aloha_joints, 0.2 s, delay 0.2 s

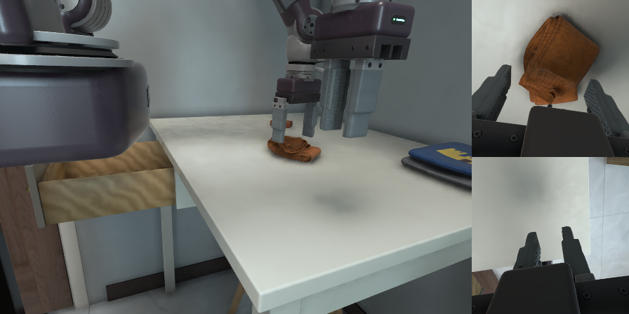R joints 3 6 27 117 0 30 -2, 360 -206 913, 0 0 -100, -1 -100 0, 30. L joints -18 40 20 85 0 36 122, 481 54 831, -1 0 -100, 97 25 0, 94. Torso joints 658. Base. Camera 107 -453 975, 39 86 -32, 91 -40 3
[-0.312, 0.693, 0.342, 1.485, -0.002, 0.626, 2.132, 1.00, 0.052, 0.102, 0.474, 2.038, -0.008, 0.525, -0.035, 0.32, 0.658, 0.000, 0.000, 0.000]

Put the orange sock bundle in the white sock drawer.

[-0.300, 0.771, 0.371, 1.450, -0.003, 0.555, 2.113, 1.00, 0.052, 0.101, 0.474, 2.039, -0.009, 0.525, -0.034, 0.32, 0.658, 0.000, 0.000, 0.000]
